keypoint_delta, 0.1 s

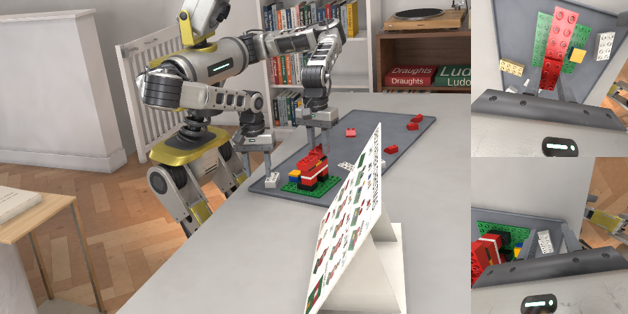R -18 649 1433, 0 100 0, -97 0 25, 46. L 160 608 1455, 0 100 0, -80 0 60, 30. Base. Camera 717, -5 38 92, 99 13 0

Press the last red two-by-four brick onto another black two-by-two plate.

L500501500523499481476499517 B500500500
